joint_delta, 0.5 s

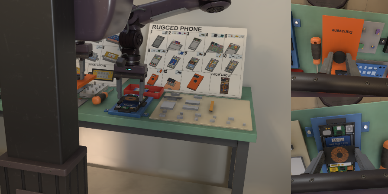R joints 74 22 -102 97 -74 -17 164, 402 -51 896, 0 0 -100, 1 100 0, 70. L joints 78 43 -96 109 -79 -13 155, 412 158 953, 0 0 -100, 0 100 0, 28. Torso joints 841. Base. Camera -723 -377 1283, 92 22 -31, 24 -97 2

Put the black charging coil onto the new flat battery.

R493500496491509495490490 L500500500500500500500472 B500500500
